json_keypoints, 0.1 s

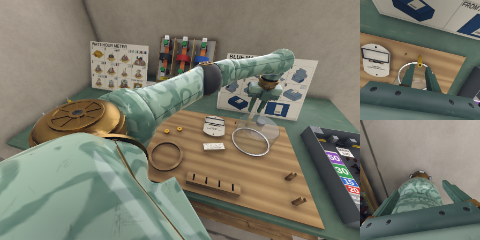R 167 -253 440, -1 0 -100, -63 -78 0, 110. L 651 296 978, 0 0 -100, 69 -73 1, 28. Base. Head 58 44. Camera 113 70 1368, 38 61 -69, 85 -52 0
{"right": {"points": [168.5, -253.4, 560.2, 208.2, -202.6, 440.0, 126.5, -303.7, 440.5]}, "left": {"points": [650.8, 296.5, 1097.6, 667.8, 278.6, 977.8, 635.0, 313.3, 977.5]}, "base": [0.0, 0.0, 0.000], "head": [1.019, 0.767]}

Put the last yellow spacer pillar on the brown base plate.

{"right": {"points": [168.3, -253.3, 560.3, 208.1, -202.4, 440.1, 126.4, -303.5, 440.6]}, "left": {"points": [651.2, 296.5, 1095.1, 668.2, 278.7, 975.2, 635.4, 313.3, 974.9]}}
